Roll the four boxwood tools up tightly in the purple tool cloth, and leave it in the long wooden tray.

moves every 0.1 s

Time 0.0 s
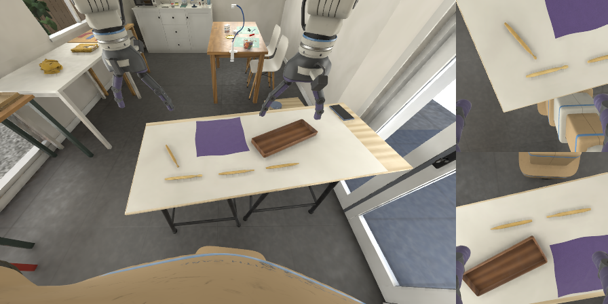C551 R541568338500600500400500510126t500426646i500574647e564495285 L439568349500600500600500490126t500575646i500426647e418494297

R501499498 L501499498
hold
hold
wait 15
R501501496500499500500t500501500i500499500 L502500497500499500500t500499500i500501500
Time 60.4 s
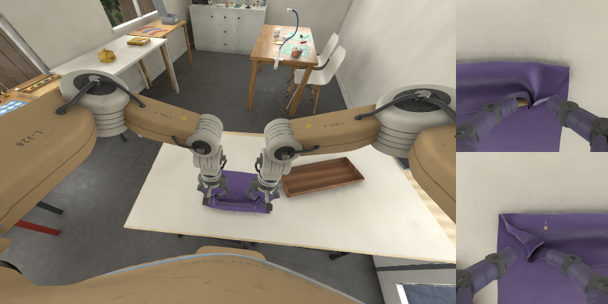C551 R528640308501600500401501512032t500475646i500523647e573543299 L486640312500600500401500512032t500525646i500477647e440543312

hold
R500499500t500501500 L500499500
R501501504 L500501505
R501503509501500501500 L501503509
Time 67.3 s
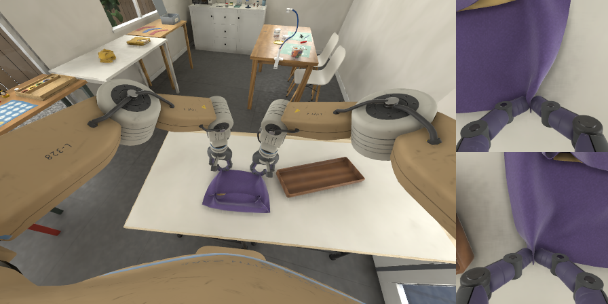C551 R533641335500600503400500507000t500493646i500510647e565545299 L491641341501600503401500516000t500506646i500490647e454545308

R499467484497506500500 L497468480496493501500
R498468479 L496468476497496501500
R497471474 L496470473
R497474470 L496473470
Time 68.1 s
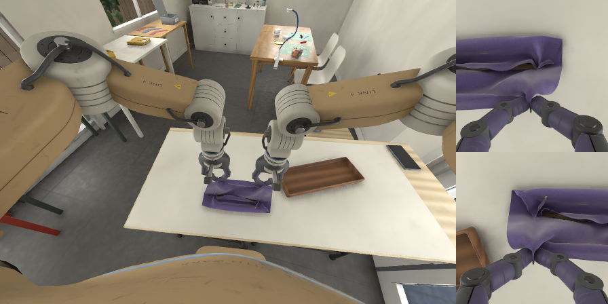C551 R530622313500600501401500511000t500493646i500510647e576529299 L488622318500600501401500511000t500506646i500490647e441530312

R496500462e502503500 L495500462e496501501
R496508463e499508501 L495507463e499507501
R496514464 L496514464
R497520468 L497520468
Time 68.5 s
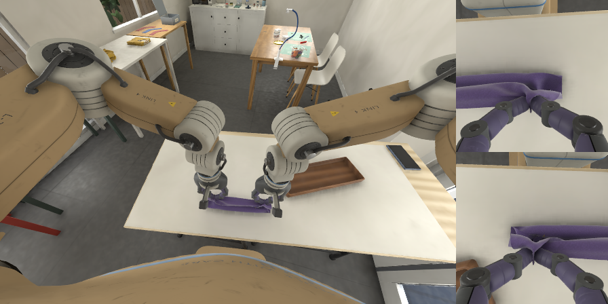C551 R529626300500600501401500511000t500493646i500510647e576532299 L487625305500600500401500511000t500506646i500490647e440532312

R497524471499500500500 L497524471
R498528477 L497528477
R498530482 L498530481
R498528487 L498528487
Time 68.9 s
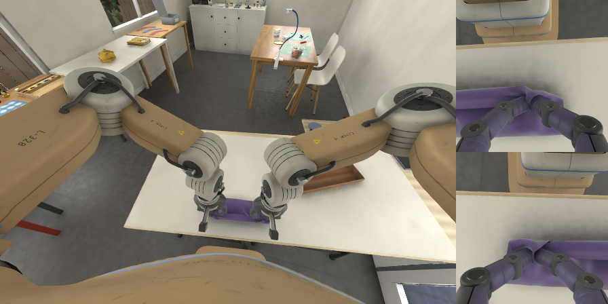C551 R527639289500600500401500511000t500493646i500510647e572542299 L486639294500600500401500511000t500506646i500490647e443542312

R499523490 L499523491
R500514494 L499514494
hold
hold
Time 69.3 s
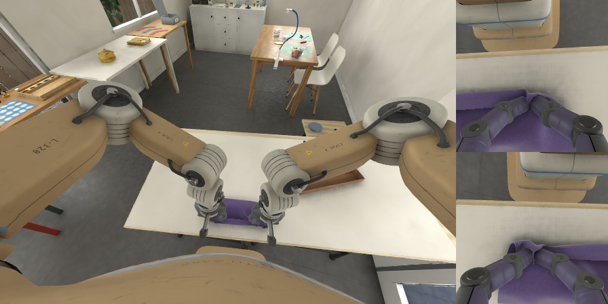C551 R527644288500600500401500511000t500493646i500510647e571548299 L485644292500600500401500511000t500506646i500490647e444547311

hold
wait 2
R499498500 L500499500
hold
hold
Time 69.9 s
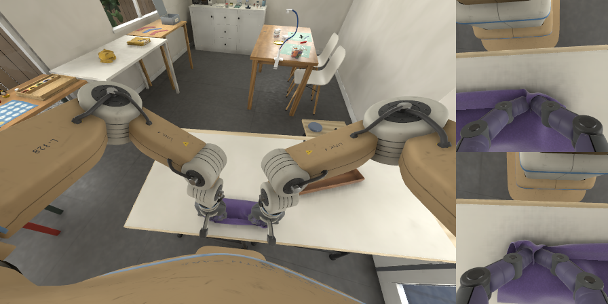C551 R527644288500600500401500511000t500493646i500510647e571548299 L485644293500600500401500511000t500506646i500490647e444547311

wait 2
Rt500512493i500480489 Lt500487493i500522489
Rt500494499i500499497 Lt500505498i500502497
Rt500474500i500521500 Lt500526500i500479500
Rt500469501i500530501 Lt500532500i500470500
Rt500472501i500530502 Lt500528500i500470501
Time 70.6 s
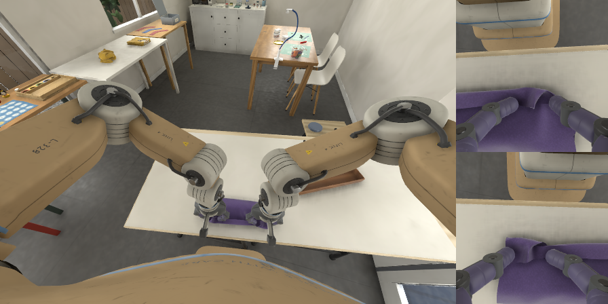C551 R527644288500600500401500511043t500468646i500528647e571548299 L485644293500600500401500511043t500532647i500472647e444547311

Rt500487500i500517500 Lt500513500i500483500
Lt500504500
hold
R500499495 L500499496
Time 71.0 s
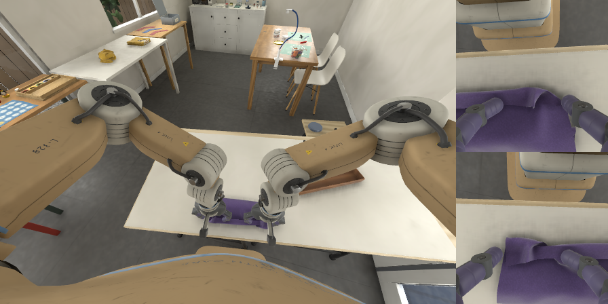C551 R527644288500600500401500511062t500460646i500539646e571548299 L485644293500600500401500511062t500540646i500461646e444547311

R499499489 L499499489
R498500484 L498499484
R498500482 L498499482
R498499483 L498499483
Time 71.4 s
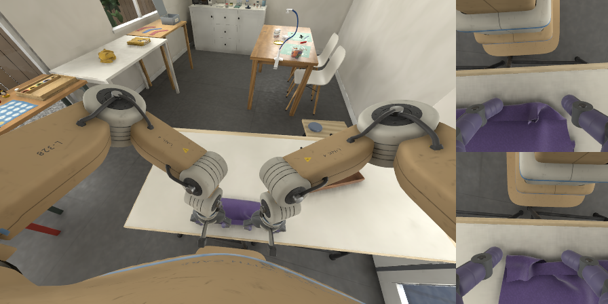C551 R527644282500600500401500511063t500460646i500539646e570549299 L485644286500600500401500511062t500540646i500461646e446549311

R498499483e493500500 L498499483e506499499
R498496484 L498496485e507498498
R498490486 L498490487
R499483492 L499483491
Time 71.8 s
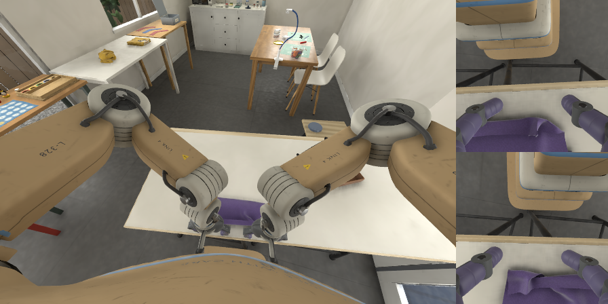C551 R526642276500600500401500511063t500460646i500539646e566549299 L484642281500600500401500511062t500540646i500461646e448548310

R500478499e498474503 L499478498e500479502
R502479503500496500500e500471502 L499479503500504500500e498478502
R502486505500489500500e503480501 L499486506500511500500e495484502
R502493506499484500500 L499493507500517500500e494489502
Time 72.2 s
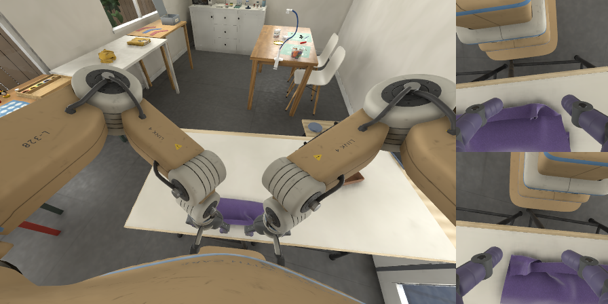C551 R527635278500600500400500501063t500460646i500539646e566539300 L484635283501600500402501522062t500540646i500461646e448541311

R502496509500481500500 L498496509500519501500
R502497509500480500500 L498497510500519501500
R503498510500480500500 L498498510500520500500
R503498510500481500500 L498499511500520500500
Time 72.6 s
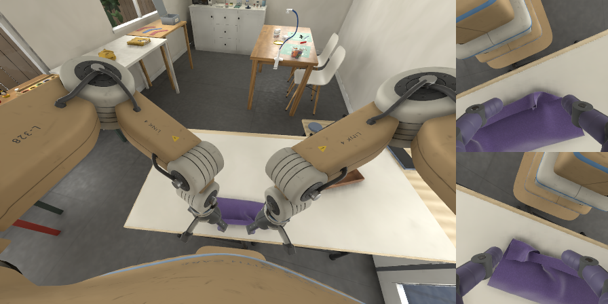C551 R528635282500600500404500473063t500460646i500539646e569537300 L483634287500600500412500548062t500540646i500461646e446538312

R503498510500481500500e509501500 L498499511500519500500
R503499510500480500500 L498498511500520500500
R503499510500481500500 L498498511500519500500
R503499510501481500500 L498499511500519500500
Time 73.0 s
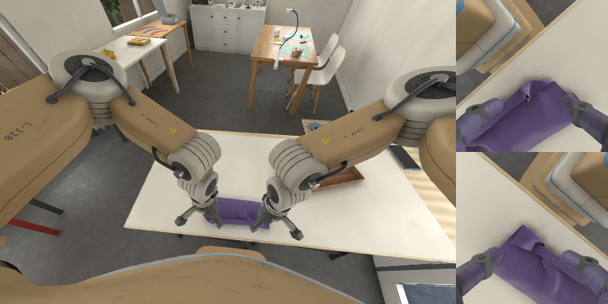C551 R529634287500600499416499446063t500460646i500539646e572537300 L482634292500600499430500571062t500540646i500461646e443536312

R503499510501481500500 L498499510500519500500
R503498510500480500500 L498498510500520499500
R503498510500480500500 L498498511501520499500
R503498511501481500500 L498499511501520500500
